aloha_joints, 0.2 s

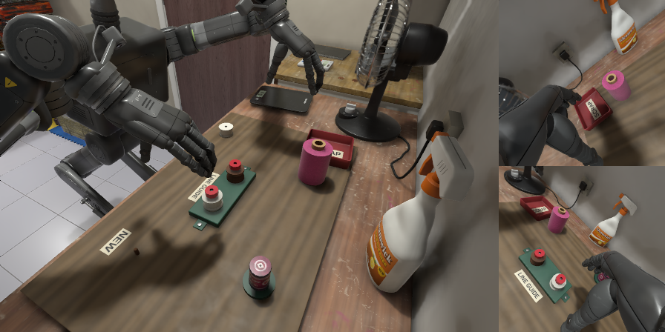R joints 94 64 -48 113 89 -88 29, 474 -253 174, -3 11 -99, 93 37 2, 96, tips 15 -12 123, 21 106 124, 4 106 125, -13 107 122, -28 104 102. L joints 116 27 -74 94 72 -97 63, 559 82 204, 0 0 -100, -100 0 0, 96, tips 15 12 123, 21 -106 124, 4 -106 125, -13 -107 122, -28 -104 102. Torso joints 175. Base. Camera 742 -508 459, -34 68 -65, 89 46 2
[2.031, 0.479, -1.298, 1.637, 1.257, -1.688, 1.095, 1.00, 0.015, 0.012, 0.123, 0.021, -0.106, 0.124, 0.004, -0.106, 0.125, -0.013, -0.107, 0.122, -0.028, -0.104, 0.102, 1.640, 1.108, -0.839, 1.972, 1.559, -1.539, 0.504, 1.00, 0.015, -0.012, 0.123, 0.021, 0.106, 0.124, 0.004, 0.106, 0.125, -0.013, 0.107, 0.122, -0.028, 0.104, 0.102, 0.175, 0.000, 0.000, 0.000]

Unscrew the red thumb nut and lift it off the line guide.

[2.029, 0.479, -1.299, 1.638, 1.256, -1.686, 1.096, 1.00, 0.015, 0.012, 0.123, 0.021, -0.106, 0.124, 0.004, -0.106, 0.125, -0.013, -0.107, 0.122, -0.028, -0.104, 0.102, 1.723, 1.047, -0.917, 1.965, 1.544, -1.555, 0.474, 1.00, 0.015, -0.012, 0.123, 0.021, 0.106, 0.124, 0.004, 0.106, 0.125, -0.013, 0.107, 0.122, -0.028, 0.104, 0.102, 0.176, 0.000, 0.000, 0.000]
